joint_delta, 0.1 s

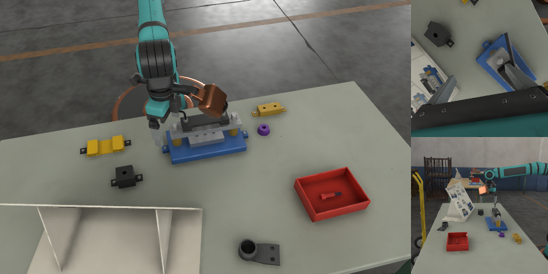R joints 13 2 96 0 81 -63, 664 -139 151, 0 0 -100, -77 64 0, 108. Base. Camera 1306 -265 810, -63 23 -74, 37 93 -3

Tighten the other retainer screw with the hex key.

R480470534500496615501 B500500500
